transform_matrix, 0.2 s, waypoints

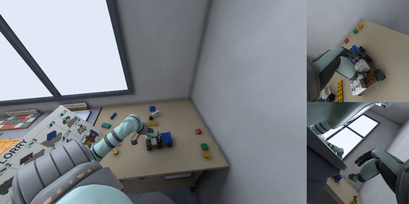R 197 -102 157, 29 82 -50, 17 47 87, 35, tips 13 16 104, 18 63 106, 4 64 105. L 341 292 54, 1 -1 -100, -76 65 -1, 30, tips 12 -17 104, 21 -59 105, 6 -60 105. Base. Head 40 35. Camera 102 57 623, 58 53 -63, 64 -77 -5
right matrix: -0.943 0.167 0.289 0.197 0.334 0.472 0.816 -0.102 0.000 0.866 -0.501 0.157; gripper: 0.035; thumb: 0.013 0.016 0.104; index: 0.018 0.063 0.106; middle: 0.004 0.064 0.105
left matrix: -0.650 -0.760 0.011 0.341 -0.760 0.650 -0.008 0.292 -0.001 -0.014 -1.000 0.054; gripper: 0.030; thumb: 0.012 -0.017 0.104; index: 0.021 -0.059 0.105; middle: 0.006 -0.060 0.105
base: 0.000 0.000 0.000
head: 0.698 0.612

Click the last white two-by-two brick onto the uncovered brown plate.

right matrix: -0.943 0.168 0.288 0.197 0.334 0.472 0.816 -0.102 0.001 0.865 -0.501 0.157; thumb: 0.013 0.015 0.104
left matrix: -0.651 -0.759 0.011 0.341 -0.759 0.651 -0.008 0.293 -0.001 -0.014 -1.000 0.053; gripper: 0.036; thumb: 0.012 -0.014 0.104; index: 0.021 -0.065 0.105; middle: 0.006 -0.065 0.105
